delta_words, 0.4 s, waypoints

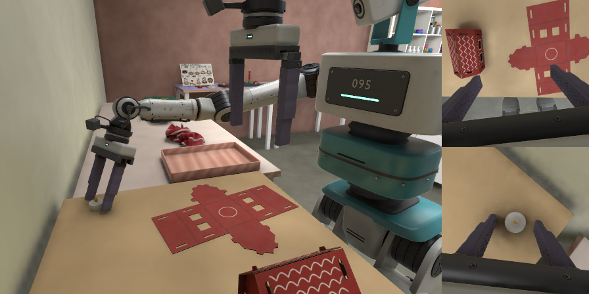R -324 374 627, -27 90 -35, -80 0 61, 70. L 66 126 470, 0 100 0, -48 0 88, 128. Base. Camera 394, 0 33 94, 100 -1 0

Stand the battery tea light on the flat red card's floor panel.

R right 0 tipnear 1 close 36 L down 1 away 1 B499500500
